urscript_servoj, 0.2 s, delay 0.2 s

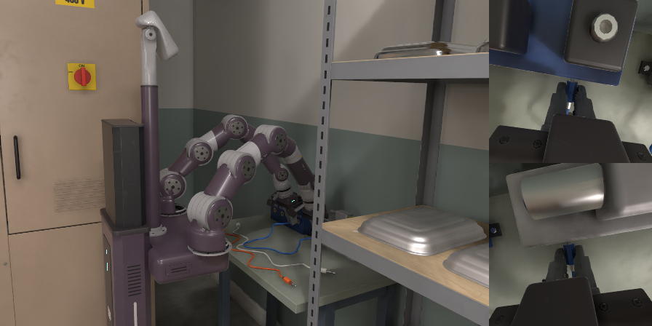R joints -17 41 10 86 -11 25 24, 571 -56 59, 33 1 -94, 4 -100 0, 15. L joints -9 42 2 97 -9 21 18, 566 124 59, 33 1 -95, 3 -100 0, 15. Torso joints 527. Base. Camera -388 -1245 607, 46 87 -18, 89 -46 2
servoj([-0.2899, 0.7118, 0.1815, 1.4956, -0.2005, 0.4401, 0.4195]) # right
rq_move(215) # right
servoj([-0.1501, 0.7398, 0.0303, 1.6869, -0.1530, 0.3639, 0.3180]) # left
rq_move(215) # left
set_torso([0.527])
set_base([0.000, 0.000, 0.0000])

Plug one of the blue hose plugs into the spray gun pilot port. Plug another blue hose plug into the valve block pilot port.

servoj([-0.2813, 0.7497, 0.1639, 1.4383, -0.2041, 0.4425, 0.4128]) # right
rq_move(255) # right
servoj([-0.1460, 0.7736, 0.0174, 1.6310, -0.1584, 0.3639, 0.3176]) # left
rq_move(255) # left
set_base([0.000, 0.000, -0.0001])
